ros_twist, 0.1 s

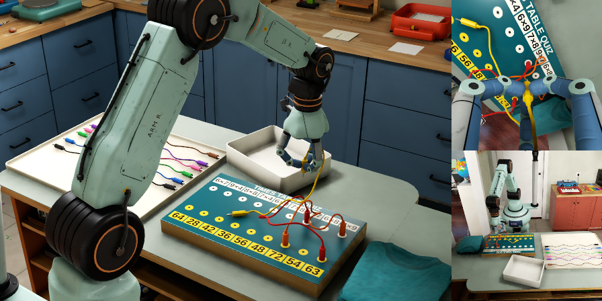R 492 -93 978, 0 1 -100, 51 -86 -1, 7, tips 0 -11 132, 11 5 133, -11 6 132. Base. Camera -538 -620 1669, 71 51 -49, 57 -82 -2

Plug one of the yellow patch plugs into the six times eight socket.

twist: {linear: {x: -0.010, y: -0.159, z: -0.065}, angular: {x: 0.00, y: 0.00, z: 0.00}}
gripper: {position: 0.000}
thumb: {thumb_x: 0.000, thumb_y: 0.000, thumb_z: 0.000}
index: {index_x: 0.000, index_y: 0.000, index_z: 0.000}
middle: {middle_x: 0.000, middle_y: 0.000, middle_z: 0.000}
cmd_vel: {linear: {x: 0.000, y: 0.000}, angular: {z: 0.00}}
